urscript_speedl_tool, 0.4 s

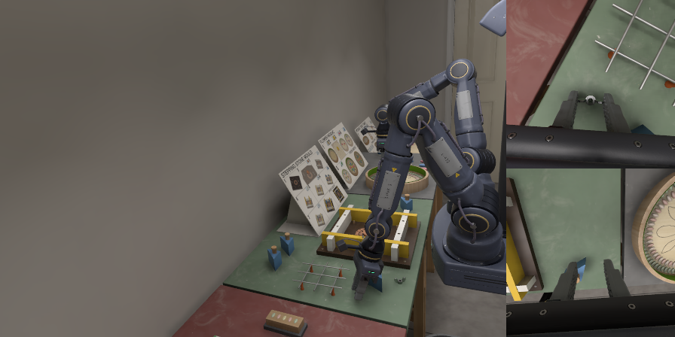R 514 547 1548, 0 100 0, 49 0 87, 36. L 216 716 925, -30 95 3, 8 0 100, 34. Base. Camera 1564, -4 30 95, 99 13 0

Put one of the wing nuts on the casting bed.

speedl(in_tool([0.000, 0.000, 0.000, 0.00, 0.00, 0.00]), a=5) # right
rq_move(172) # right
speedl(in_tool([0.001, 0.125, -0.122, 0.05, 0.00, -0.17]), a=5) # left
rq_move(254) # left
set_base([0.000, 0.000, 0.000])
